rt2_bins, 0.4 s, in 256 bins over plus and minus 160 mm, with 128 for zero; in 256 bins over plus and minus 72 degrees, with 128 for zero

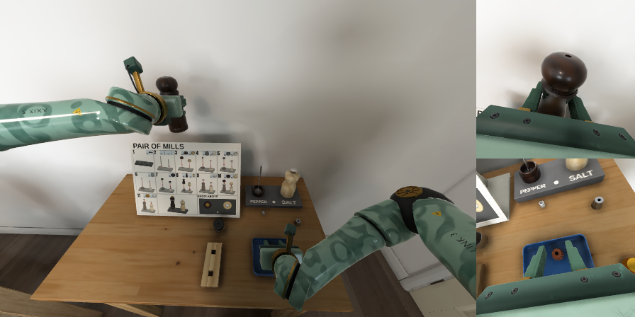R 375 -117 33, 65 -1 -76, -1 -100 0, 38. L 622 196 423, 96 0 -27, 0 -100 0, 45. Base. Camera 152 1 601, 76 1 -65, 1 -100 0

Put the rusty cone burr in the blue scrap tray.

0 124 128 139 128 128 128 168 128 128 128 128 128 128 186 128 128 128
